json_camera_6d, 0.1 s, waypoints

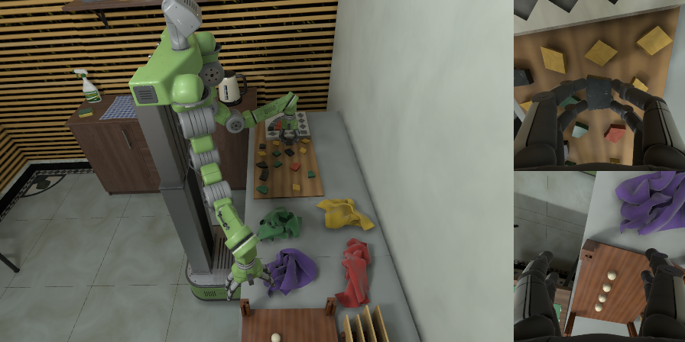R -23 378 997, 7 74 67, 96 -24 17, 126, tips 18 -74 147, 18 74 147, -18 74 147, -18 -74 147. L 186 -175 1727, 6 74 67, 98 7 -16, 32, tips 18 23 147, 18 -25 146, -18 -24 146, -18 24 146. Base. Camera 1129, -6 -73 -68
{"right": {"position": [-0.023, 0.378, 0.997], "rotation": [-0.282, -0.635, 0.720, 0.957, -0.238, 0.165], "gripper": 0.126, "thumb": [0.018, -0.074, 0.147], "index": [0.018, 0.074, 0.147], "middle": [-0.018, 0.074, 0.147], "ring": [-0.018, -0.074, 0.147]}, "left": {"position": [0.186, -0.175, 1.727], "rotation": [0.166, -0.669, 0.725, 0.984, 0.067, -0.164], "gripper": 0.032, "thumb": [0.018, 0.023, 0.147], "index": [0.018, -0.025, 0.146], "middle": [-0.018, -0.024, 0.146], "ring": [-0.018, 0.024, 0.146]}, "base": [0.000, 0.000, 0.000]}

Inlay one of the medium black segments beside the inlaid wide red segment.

{"right": {"position": [-0.022, 0.378, 0.997], "rotation": [-0.296, -0.631, 0.717, 0.953, -0.247, 0.176], "gripper": 0.126, "thumb": [0.018, -0.074, 0.147], "index": [0.018, 0.074, 0.147], "middle": [-0.018, 0.074, 0.147], "ring": [-0.018, -0.074, 0.147]}, "left": {"position": [0.153, -0.233, 1.793], "rotation": [0.250, -0.666, 0.703, 0.965, 0.118, -0.232], "gripper": 0.017, "thumb": [0.018, 0.014, 0.144], "index": [0.018, -0.011, 0.142], "middle": [-0.018, -0.012, 0.143], "ring": [-0.018, 0.012, 0.143]}, "base": [0.000, 0.000, 0.000]}
